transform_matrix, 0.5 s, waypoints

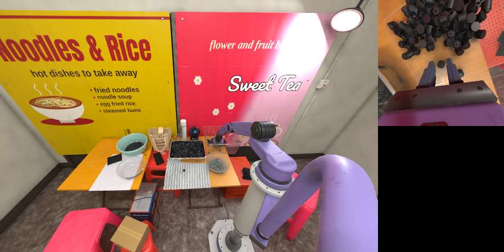R 471 -410 24, 18 -16 -97, -87 -48 -8, 30. Camera 40 474 906, 56 -62 -55, -74 -67 0
matrix: 0.456 -0.872 0.177 0.471 -0.861 -0.483 -0.160 -0.410 0.225 -0.079 -0.971 0.024; gripper: 0.030

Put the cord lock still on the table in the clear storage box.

matrix: 0.456 -0.872 0.178 0.462 -0.861 -0.483 -0.160 -0.401 0.226 -0.080 -0.971 0.077; gripper: 0.040
